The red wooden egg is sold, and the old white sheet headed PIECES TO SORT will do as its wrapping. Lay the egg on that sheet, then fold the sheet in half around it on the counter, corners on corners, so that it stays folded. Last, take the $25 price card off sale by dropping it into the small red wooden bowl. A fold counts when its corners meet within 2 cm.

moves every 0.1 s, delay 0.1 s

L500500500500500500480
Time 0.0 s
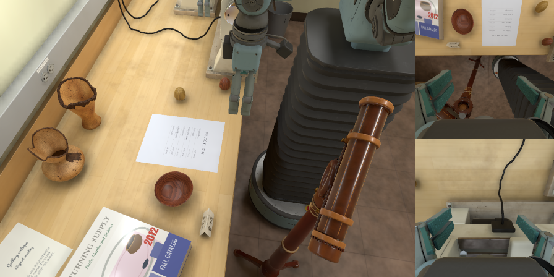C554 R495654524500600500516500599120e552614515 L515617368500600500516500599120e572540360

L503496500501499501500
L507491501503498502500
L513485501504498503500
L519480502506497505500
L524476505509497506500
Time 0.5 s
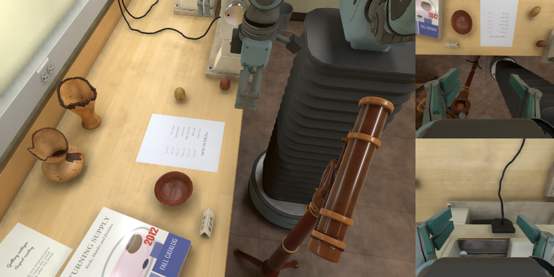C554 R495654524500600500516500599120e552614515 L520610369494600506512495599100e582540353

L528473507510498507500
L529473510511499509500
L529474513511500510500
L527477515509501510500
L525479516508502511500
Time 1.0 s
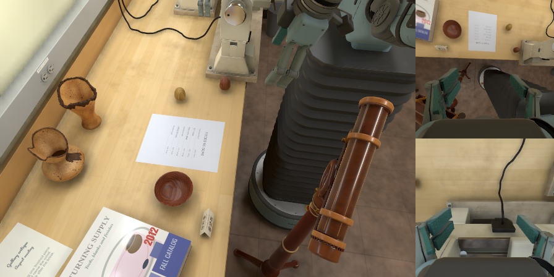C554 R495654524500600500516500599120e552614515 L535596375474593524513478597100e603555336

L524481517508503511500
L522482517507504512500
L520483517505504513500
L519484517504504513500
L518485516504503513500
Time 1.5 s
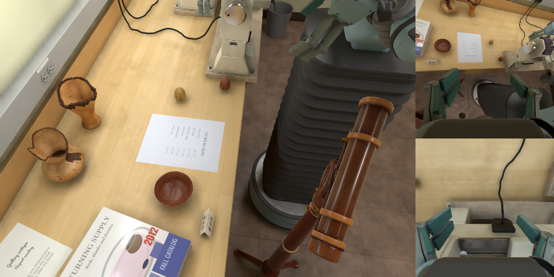C554 R495654524500600500516500599120e552614515 L547585384452580536525473593100e604577327

L517484516504503514500e457533498
L510486519504504513500e433525508
L502489526503505512500
L487496532502508508500
L471503536501512504500
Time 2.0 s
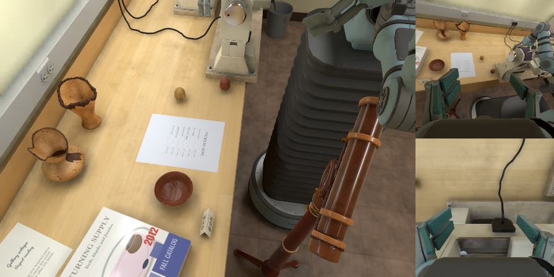C554 R495653524500600500516500599120e552614515 L550579396437564545538475589100e572588334

L463510536501513500500
L460516532502511498500
L459521525503508498500
L460526519502505498500
L461531514501503497500
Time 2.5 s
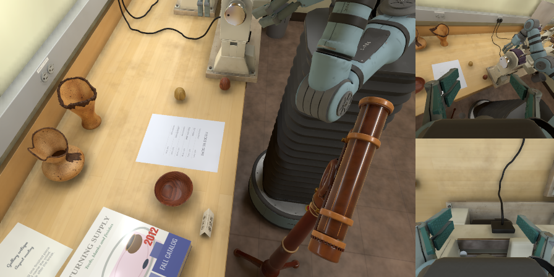C554 R495654524500600500516500599120e552614515 L528589412450564558554471579100e550605352

L462535510501501497500
L462539506500498497500
L465541501499496496500
L466544498498495496500
L468545496497494496500
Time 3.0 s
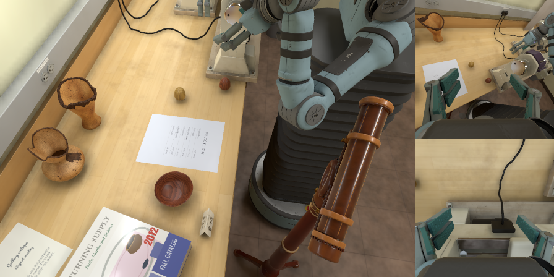C554 R495654524500600500516500599120e552614515 L508610415455568558551466579100e550625362

L470545493496494495500
L471547491495493495500
L473549490494493495500
L476548489494493495500
L479548487493493495500
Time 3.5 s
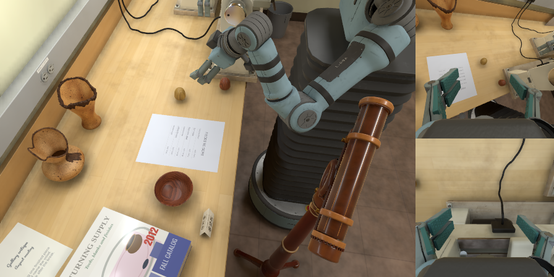C554 R495654524500600500516500599120e552614515 L492635411457577548539468586100e553637371

L480551486492493494500
L483551485491493494500
L485553485490494493500
L488553485489495493500
L491552486488496493500
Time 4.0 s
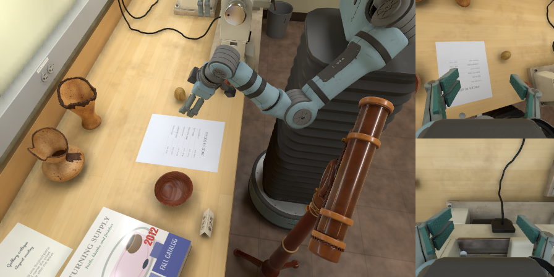C554 R495654524500600500516500599120e552614515 L482663403464588532527477593100e555643380

L494553486486497492500
L497550487485498491500
L499548489484501491500
L502545491484503491500
L503536494488503494500
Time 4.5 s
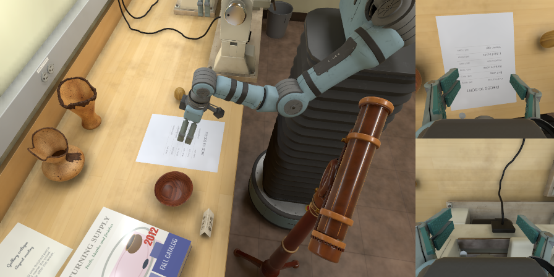C554 R495654524500600500516500599120e552614515 L480691397481598508526497597100e551642391

L503526497
L502517499497500500500
L502510499
L501505499
L500502500500500500500
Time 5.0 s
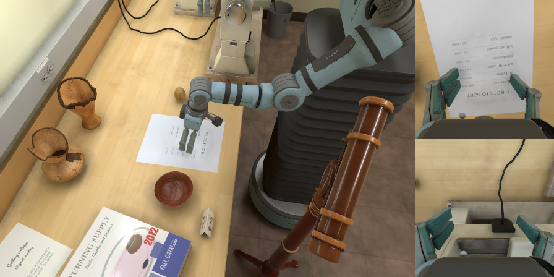C554 R495654524500600500516500599120e552614515 L481699397483598502527502596100e551643393

L500500500
hold
hold
L500503500
L500507500
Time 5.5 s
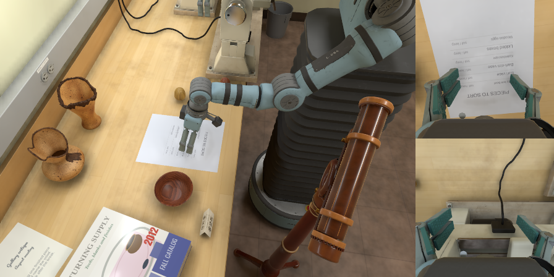C554 R495654524500600500516500599120e552614515 L481700397483599503527502596100e551642394

L500509500
L500512500
L507510502
L518504504
L530503506
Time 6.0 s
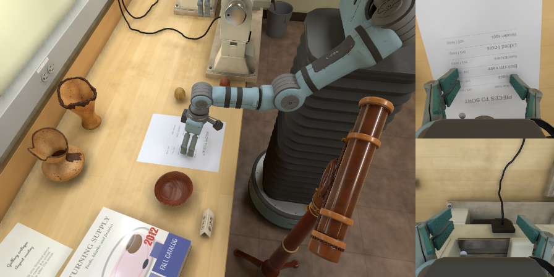C554 R495654524500600500516500599120e552614515 L484704397483598503527502596100e554646394

R501499500 L538503507
L541503507
L541503507
L541503507
L541503507
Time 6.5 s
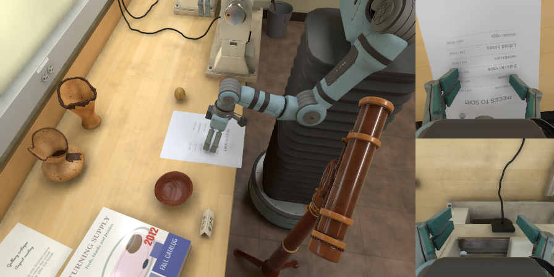C554 R495654524500600500516500599120e552614515 L505704401481598502527503596100e574659392

L536503506
L528503505
L517503503
L507503501
hold
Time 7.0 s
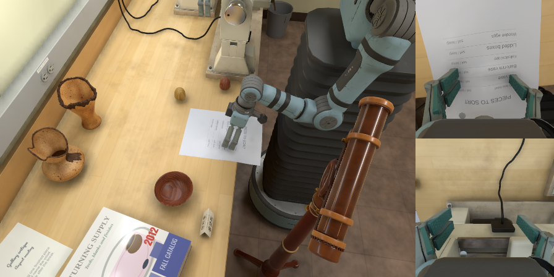C554 R496653524500600500516500599120e552614515 L517704404482598502527503596100e585663392

hold
L501502500
L501498500
L501494501501501500500
L500486507502504502500
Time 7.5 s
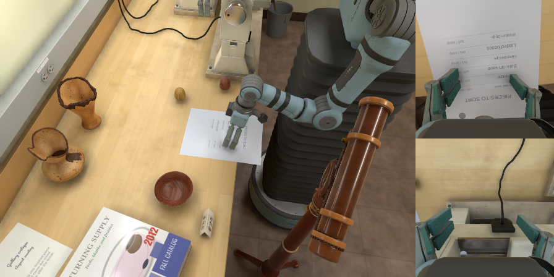C554 R495654524500600500516500599120e552614515 L517703404483598503527502596100e584663392

L499479513504508504500
L499477519506511506500
L499477524507514507500
L499478527508515507500
L499480527508516508495
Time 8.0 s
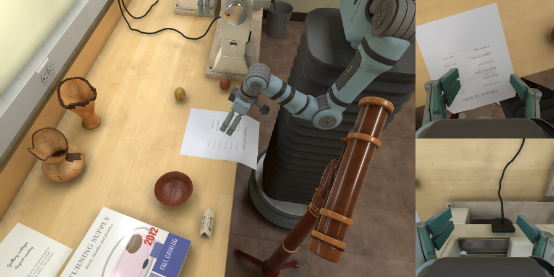C554 R495654524500600500516500599120e552614515 L517691415474595518547497588100e585663394

L499486528508516508500
L499492531509515507489
L499496532509515507500
L499498532508515508483
L500499532508515508500
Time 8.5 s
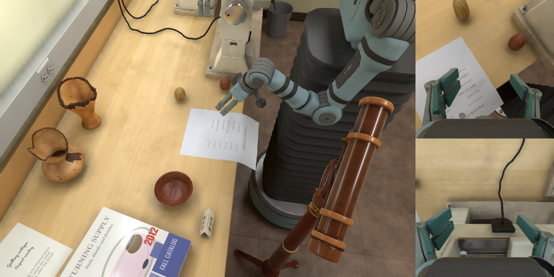C554 R495654524500600500516500599120e552614515 L516687431469587539571494570093e587664399

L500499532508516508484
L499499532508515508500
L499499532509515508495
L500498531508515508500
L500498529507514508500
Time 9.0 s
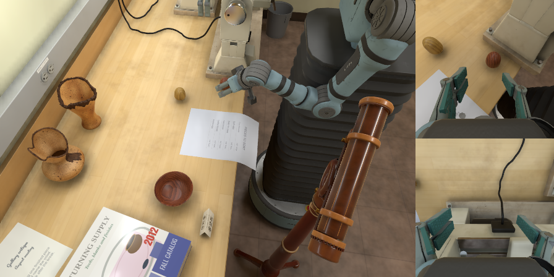C554 R495654524500600500516500599120e552614515 L516686448472575560589497546072e588664406

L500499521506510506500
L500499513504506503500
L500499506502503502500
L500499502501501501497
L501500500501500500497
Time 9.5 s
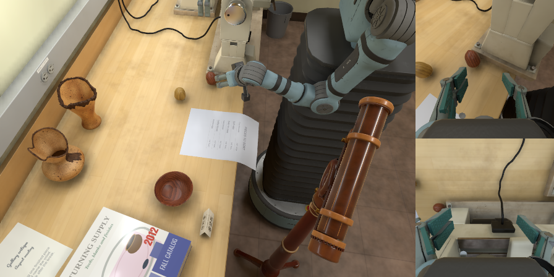C554 R495654524500600500516500599120e552614515 L516686455474570567593500536072e587664408

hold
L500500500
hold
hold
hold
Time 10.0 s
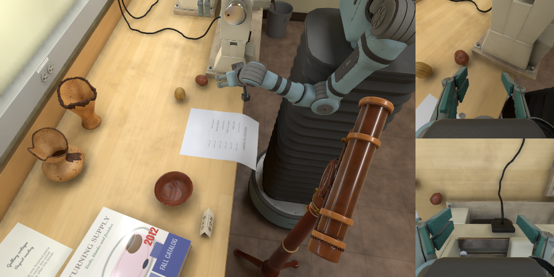C554 R495654524500600500516500599120e552614515 L516686455474569567593500536069e587664408

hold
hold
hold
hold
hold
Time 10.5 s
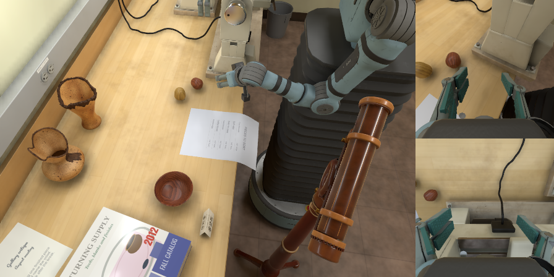C554 R495654524500600500516500599120e552614515 L516686455474569567593500536069e587664408

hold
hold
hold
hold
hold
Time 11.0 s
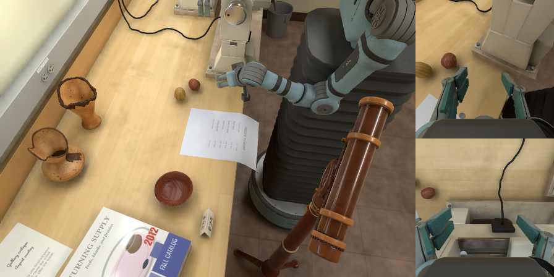C554 R495654524500600500516500599120e552614515 L516686455474569567593500536069e588664408

hold
hold
L492500501498498499500
L481499502496496498497
L471498503493493497500
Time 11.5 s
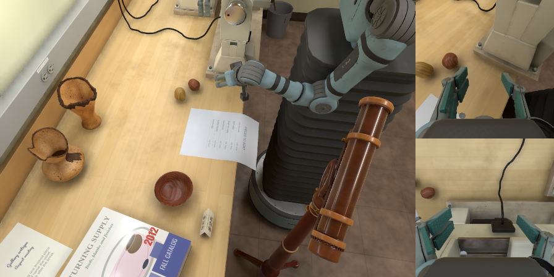C554 R495653524500600500516500599120e552614515 L512686456473571565592500538068e584663410

L463498504491491496496
L459497504491490495500
L459497504491489496500
L463500503492490497500
L471505504493492498500
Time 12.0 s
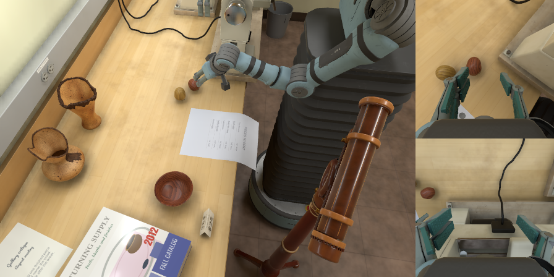C554 R495654524500600500516500599120e552614515 L491686458471583548584499554064e565652418

L480513505
L488519505498498501497
L493522506
L494520507500499501492
L496515505
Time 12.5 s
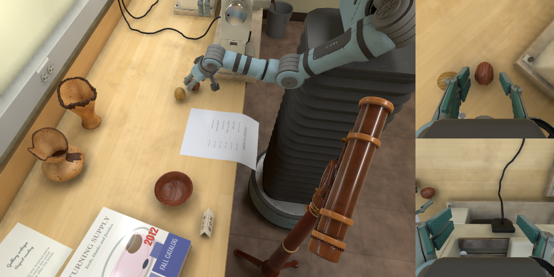C554 R495654524500600500516500599120e552614515 L484696461470585543582500557055e559646420

L498510503
L499505502
hold
hold
L500499500500500500489
L499500500
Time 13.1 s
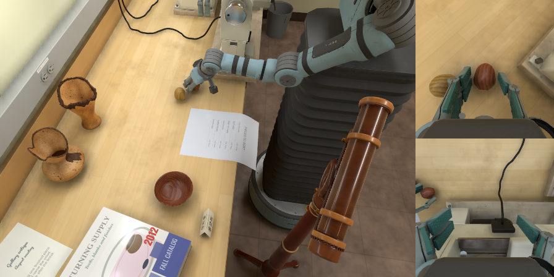C554 R495654524500600500516500599120e552614515 L483699462469585543582500557056e558645421

hold
hold
L500500499500500500496
hold
L500498499
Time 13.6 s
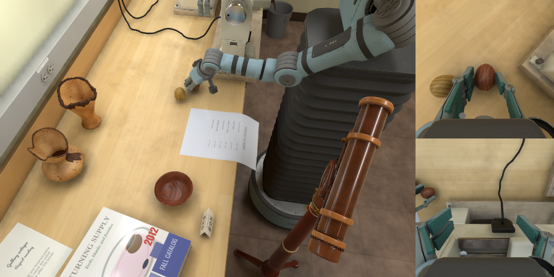C554 R495654524500600500516500599120e552614515 L482699462469585543582500557044e558645420

L501492500
L501485501
L502483501
L502484501
L501491501
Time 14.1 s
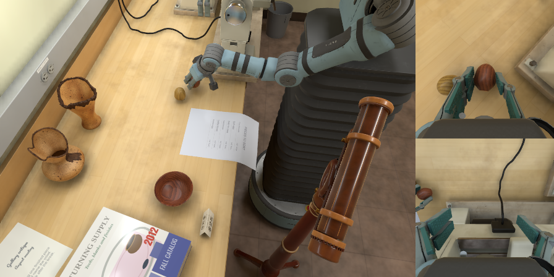C554 R495654524500600500516500599120e552614515 L483693462469585543582501557043e559646421

L500497500
hold
hold
L505497496500499500500
L510495491500498500500
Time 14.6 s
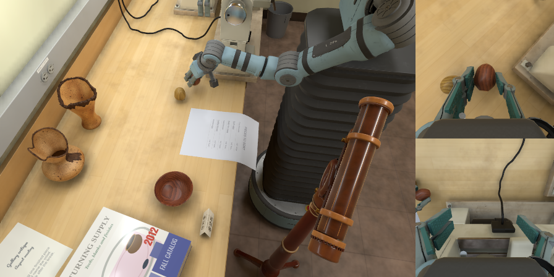C554 R495654524500600500516500599120e552614515 L483691462469585543582500557043e560647421

L513494485500495500500
L512495480500491499500
L508497476500486499500
L504500475500483500500
L502501475500482500500
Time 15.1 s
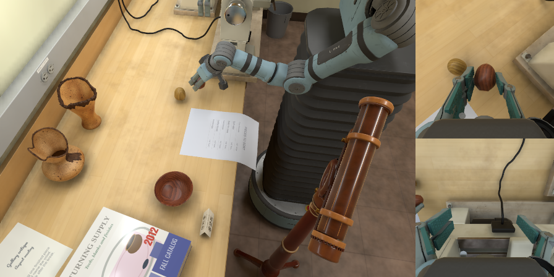C554 R495654524500600500516500599120e552614515 L489688452462585538571500571043e568654418

L501501475500481499500
L501500475500482499500
L501500474499481500500
L502500474499481500500
L502500474499481500500
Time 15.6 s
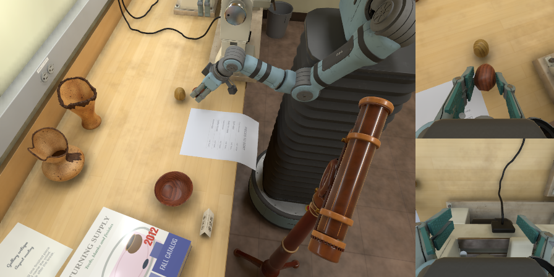C554 R495654524500600500516500599120e552614515 L489688438452585523542500591043e574658415

L502500474500481500500
L501500474500482500500
L502502473499483500500
L503504472499484500500
L505509466499488500500
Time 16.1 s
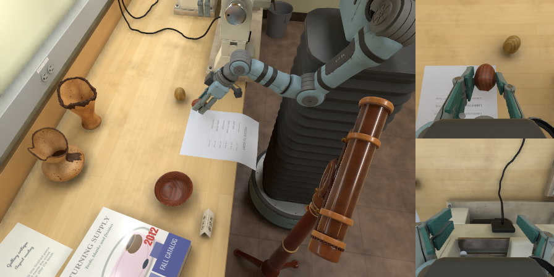C554 R495654524500600500516500599120e552614515 L490689424447585506510500599043e577660411

L506513463500493500500
L505516468500497500500
L504516477
L503513486
L502507496
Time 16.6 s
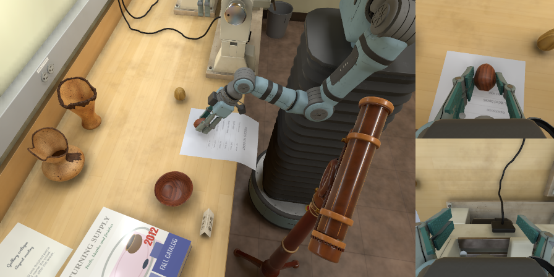C554 R495653524500600500516500599120e552614515 L492697408447585501501500600043e581662398

L501503501
hold
hold
hold
L500500499500500500510
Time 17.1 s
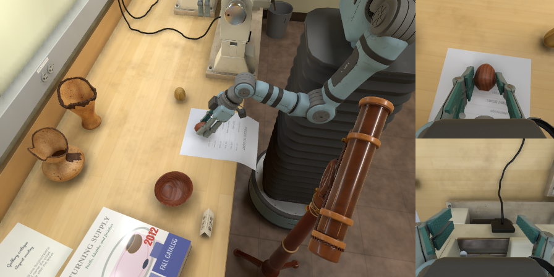C554 R495654524500600500516500599120e552614515 L493698408447585500501500600043e581662398

L500500500500500500503
L500500500500500500515
hold
L501498500500500500524
L503493500
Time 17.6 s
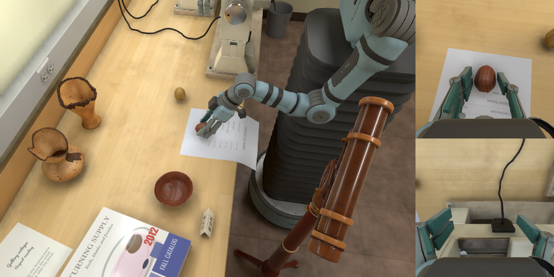C554 R495654524500600500516500599120e552614515 L493698408447585500501500600064e581662398

L507491499500499498513
L521494497501499495500
L535499495501498491518
L543503493501498489500
L547505493502498488517
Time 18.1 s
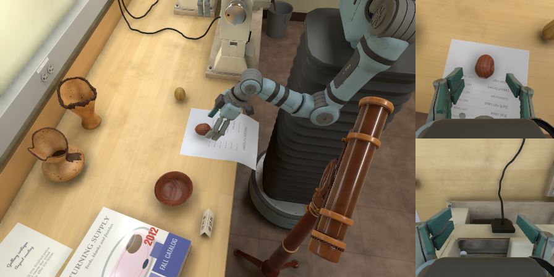C554 R495654524500600500516500599120e552614515 L504695406455589500498499600096e587664395

L549506493502498488500
L548507493501498489506
L546510493501499495500
L546512493501500502500
L546514493501500506500
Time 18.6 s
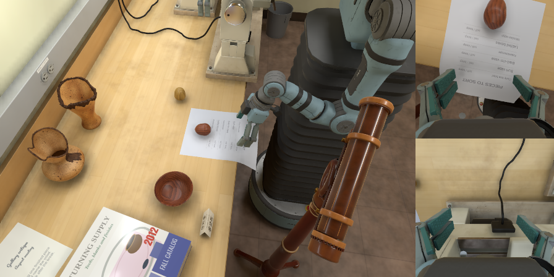C554 R495654524500600500516500599120e552614515 L530699402467594501495497600110e607665387

L545514493501500507500
L536511494500500506500
L526508496500500505500
L514505498
hold
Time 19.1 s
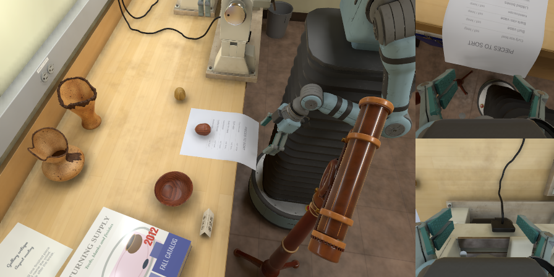C554 R496653524500600500516500599120e552614515 L549705399456590502496495600110e632659382

hold
hold
L501509499500500504500
L502519499500500508500
L503529498501500513500
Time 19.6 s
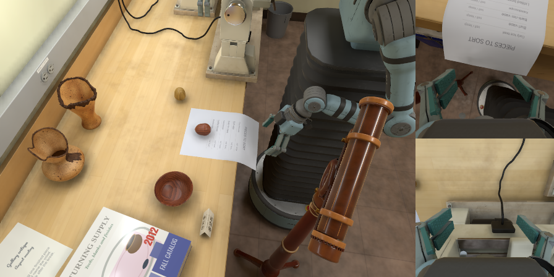C554 R495654524500600500516500599120e552614515 L549708399453588502496495600110e636658383

L503535497501500517500
L497533498501500518500
L487528501501500518500
L474521504500500517500
L467512505500500515500
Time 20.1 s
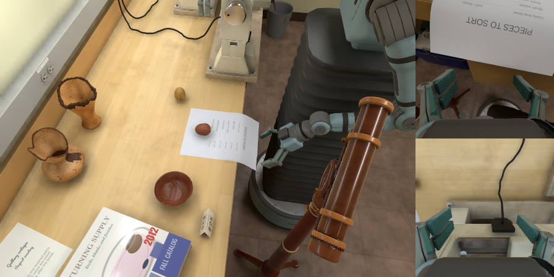C554 R495653524500600500516500599120e552614515 L545725398428569504498492600110e637658388

L467503506501500512500
L474494506501500508500
L485483503500500506500
L494473501500500505500
L498468500501500505500
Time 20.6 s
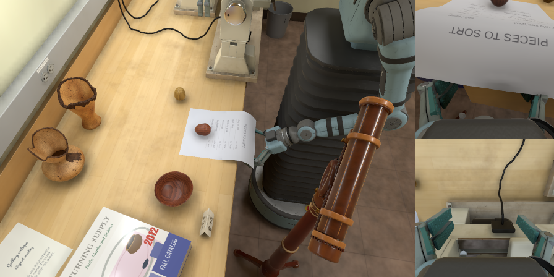C554 R495654524500600500516500599120e552614515 L531722401417555504500492600110e632660390

L498467500501500506500
L495470501499500506500
L492472501498500505500
L487477502498500503500
L483480502498500501500
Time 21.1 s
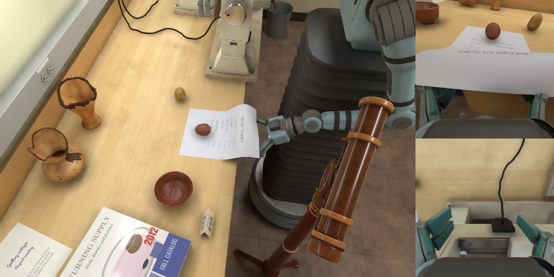C554 R495654524500600500516500599120e552614515 L529705401412548504500492600110e635659389

L484481502497500498500
L488482502497501493500
L491484501498501488500
L494486501498500485500
L495488501497500483500
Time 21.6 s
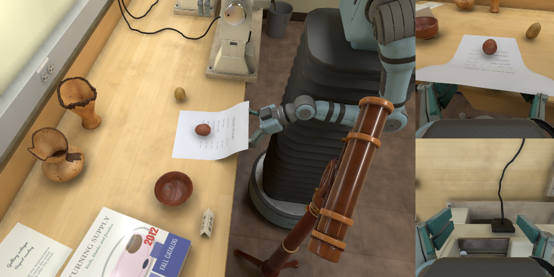C554 R495654524500600500516500599120e552614515 L522696402419559502501497600110e626662389

L495490501497500482500
L494491501497500482500
L494492501497499482500
L494493501498499482500
L494494501498500482500
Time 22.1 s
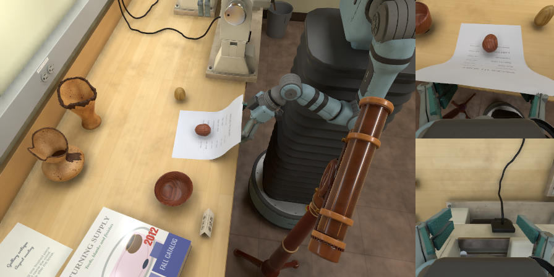C554 R495654524500600500516500599120e552614515 L519691402443582498500502600110e604666392

L493494501497500481500
L491496501496501482500
L488500502497503483500
L487504502498504484500
L484507501499506484500
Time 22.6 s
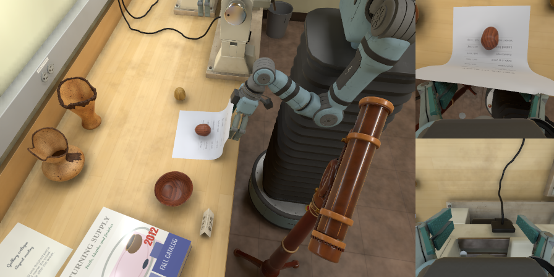C554 R495654524500600500516500599120e552614515 L514689403472596495505507600110e580662397

L481509501501507485504
L477508502503506487500
L475505503503503490508
L476504504502501493500
L478504504501500497500
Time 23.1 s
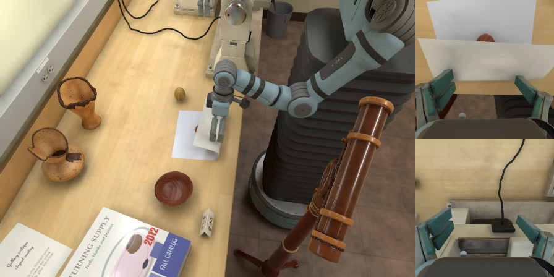C554 R495654524500600500516500599120e552614515 L502694404498600499516501599118e559650398

L483503503501500500500
L488502502
hold
hold
hold
